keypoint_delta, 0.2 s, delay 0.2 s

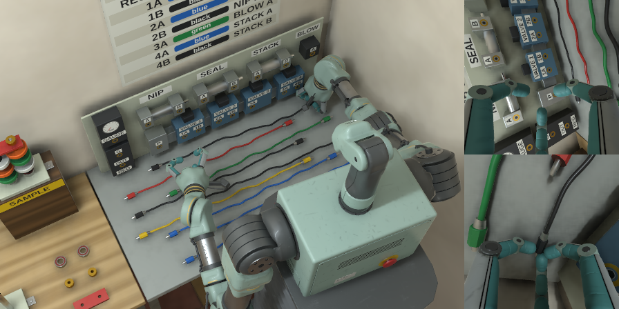R 255 1754 1246, -11 97 21, -44 -24 87, 9, tips 0 -18 133, 7 8 130, -6 4 129. L -132 1612 941, -12 38 92, 39 87 -30, 41, tips 0 29 133, 25 -14 133, -25 -14 133. Base. Camera 1761, -1 86 51, 100 1 0

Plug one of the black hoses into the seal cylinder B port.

R501460478493498511500501496t500510493i501490498m498500502 L500500500502504499499496501t500500501i500500500m500500500 B500500500
